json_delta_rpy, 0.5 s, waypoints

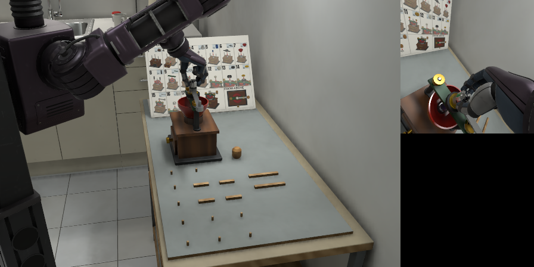R 474 -87 242, -1 1 -100, 95 -31 -1, 19, tips 14 22 104, 21 54 105, 5 54 105, -8 36 47, -18 35 43. Base. Camera -318 -889 656, 63 62 -46, 70 -72 0

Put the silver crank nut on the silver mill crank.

{"arm": {"position": {"x": 0.0, "y": -2.8, "z": 0.0}, "rotation": {"roll": -0.9, "pitch": -0.3, "yaw": -12.1}, "grip": 0.33, "thumb": {"thumb_x": 0.7, "thumb_y": -4.2, "thumb_z": 0.1}, "index": {"index_x": -0.1, "index_y": 5.1, "index_z": 0.0}, "middle": {"middle_x": 0.0, "middle_y": 4.6, "middle_z": 0.0}, "ring": {"ring_x": -0.1, "ring_y": -0.5, "ring_z": -0.1}, "little": {"little_x": 0.3, "little_y": 0.0, "little_z": 0.0}}}
